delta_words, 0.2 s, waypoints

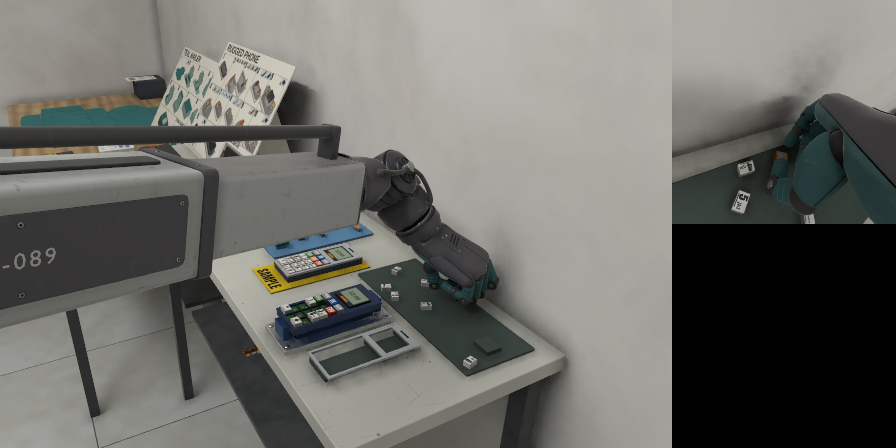R 190 467 731, 8 97 23, 93 1 -36, 3, tips 18 32 104, 18 63 105, 6 36 86, -9 31 78, -19 32 70. Base. Camera 479, 0 43 90, 100 -1 0

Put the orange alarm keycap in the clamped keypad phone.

R down 7 away 1 tipaway 0 open 1t500500500i499501500m500500500r500500499l500500500 B500500500
